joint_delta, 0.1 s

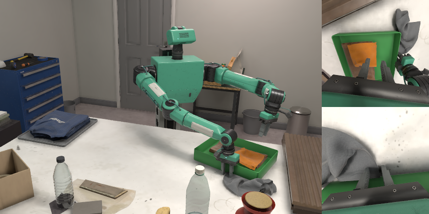R joints 74 -11 -78 28 -111 79 91, 756 72 814, 4 5 -100, -79 -61 -6, 32. L joints 83 34 -70 66 -92 98 -124, 738 265 1016, -2 -18 -98, 43 -89 16, 29. Torso joints 624. Base. Camera 1968 -614 1687, -90 24 -35, 25 97 2

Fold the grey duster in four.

R501489501477501497489495 L500500500499500500499500
